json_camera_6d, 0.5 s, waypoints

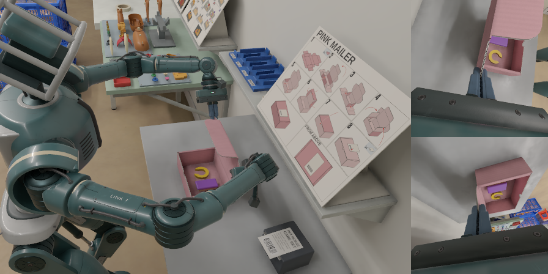R 114 134 1117, -19 27 94, -97 11 -23, 2. L 34 -62 1342, 11 99 10, -96 13 -25, 2. Base. Camera 981, 6 -77 -64
{"right": {"position": [0.114, 0.134, 1.117], "rotation": [0.160, 0.958, -0.236, -0.968, 0.105, -0.227], "gripper": 0.002}, "left": {"position": [0.034, -0.062, 1.342], "rotation": [0.259, 0.071, -0.963, -0.960, 0.131, -0.249], "gripper": 0.002}, "base": [0.000, 0.000, 0.000]}

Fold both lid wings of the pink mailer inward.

{"right": {"position": [0.089, 0.134, 1.117], "rotation": [-0.260, 0.932, -0.254, -0.960, -0.222, 0.169], "gripper": 0.000}, "left": {"position": [0.012, -0.054, 1.330], "rotation": [0.613, -0.045, -0.789, -0.704, 0.422, -0.571], "gripper": 0.000}, "base": [0.000, 0.000, 0.000]}
